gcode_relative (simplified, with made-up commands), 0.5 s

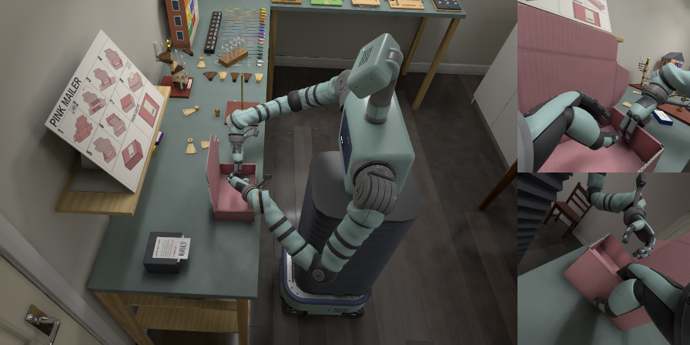R 452 -103 873, 0 19 -98, 1 98 19, 4, tips 13 33 103, 17 49 104, 4 50 104. L 438 -7 957, -6 -82 -57, -98 16 -13, 24, tips 13 -21 105, 18 -58 105, 3 -58 105. Base. Camera 367 849 2042, 0 -63 -78, -100 -3 2

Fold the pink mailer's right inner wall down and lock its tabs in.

T1 G91 G1 X0.0 Y0.0 Z0.0 A0.0 B0.0 C0.0 S0.0
T2 G91 G1 X11.0 Y-6.1 Z3.9 A-11.4 B4.4 C5.0 S24.1
